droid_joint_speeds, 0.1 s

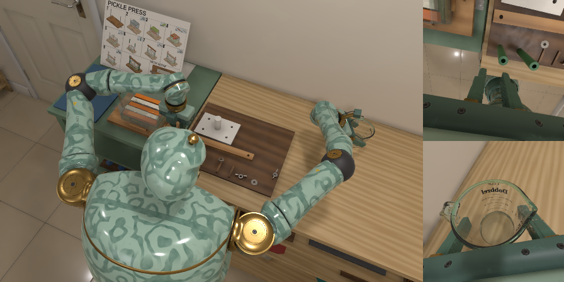R joints 114 41 -129 62 -150 89 78, 660 -558 104, 24 -78 -58, -95 -30 1, 85. L joints 119 28 -89 109 -110 115 33, 432 80 185, 0 1 -100, -19 -98 -1, 25. Torso joints 260. Base. Camera -254 -209 1123, 57 14 -81, 27 -96 2

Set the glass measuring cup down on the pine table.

[-0.02, -0.01, 0.01, -0.03, 0.01, -0.02, -0.01, 0.32, 0.00, -0.02, -0.01, -0.02, 0.00, 0.00, 0.00, 0.77, 0.000, 0.042, -0.135, 0.13]
